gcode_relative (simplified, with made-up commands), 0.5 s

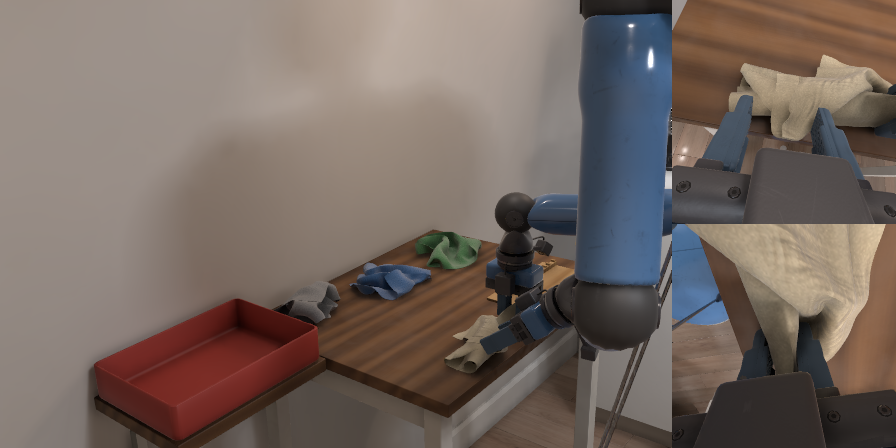R 389 -52 16, 0 0 -100, 100 8 0, 25. L 338 75 56, 78 7 -62, 9 -100 0, 56. Base. Camera -336 1121 702, 67 -66 -33, -71 -70 -5

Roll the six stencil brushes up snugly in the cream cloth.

T1 G91 G1 X0.0 Y0.0 Z0.0 A0.0 B0.0 C0.0 S23.5
T2 G91 G1 X4.0 Y6.9 Z19.1 A-0.7 B9.8 C-8.7 S55.6
